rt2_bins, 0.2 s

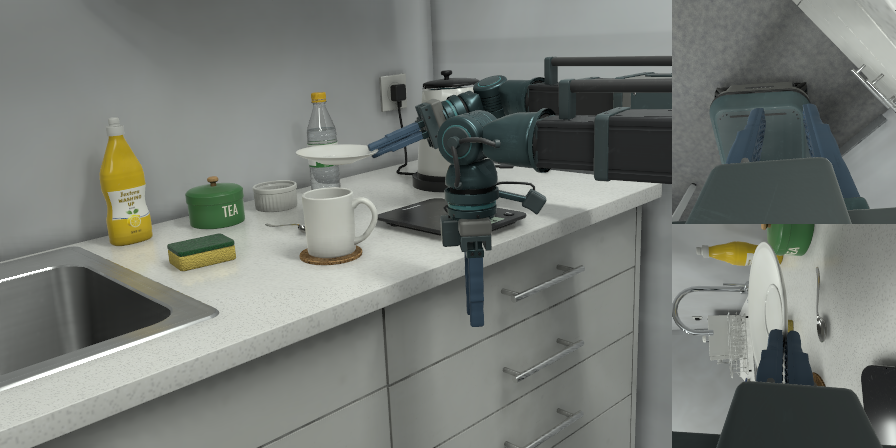R 624 -517 1038, 92 25 -30, -29 -8 -95, 2. L 485 -131 872, 0 0 -100, 3 -100 0, 32. Camera 560 844 1267, 10 -96 -26, -99 -9 -8

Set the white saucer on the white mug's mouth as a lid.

0 128 137 130 129 124 133 255 128 128 128 128 128 128 153
